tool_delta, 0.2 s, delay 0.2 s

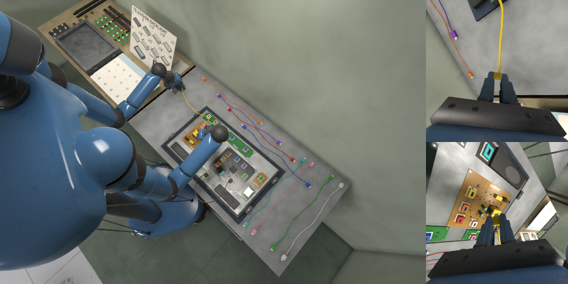R -119 1016 468, -45 83 33, -88 -46 -4, 17. L -242 1052 803, 32 92 21, -92 36 -18, 17. Base. Camera 1155, -5 92 39, 100 6 0

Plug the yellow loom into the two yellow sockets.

R514468471505490481483 L538504487494512492483 B500500500
